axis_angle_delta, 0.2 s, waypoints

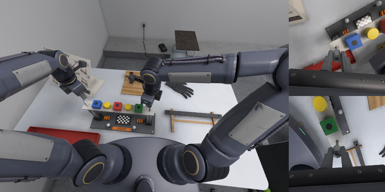R 309 -26 292, 0 0 -100, 93 -38 0, 18. L 351 314 295, 0 0 -100, -61 -79 0, 19. Base. Head 0 58. Camera 41 1 789, 53 0 -85, 0 -100 0

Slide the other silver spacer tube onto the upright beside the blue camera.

right position: 0.0 -0.3 -0.4; gripper: 0.8
left position: 0.0 0.0 0.0; rotation: 1.00 0.03 -0.01 0.1; gripper: 0.8
base: 0.0 0.0 0.0
head: 0.0 -0.1
